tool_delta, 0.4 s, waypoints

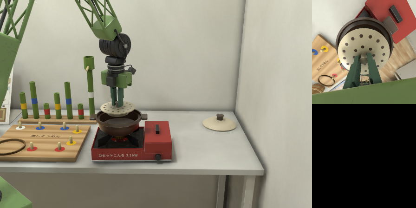R -146 474 1233, 1 100 0, 88 0 -48, 18. Base. Camera 668, 0 35 94, 100 -1 0

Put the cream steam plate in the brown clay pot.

R501501519500499500482 B500500500
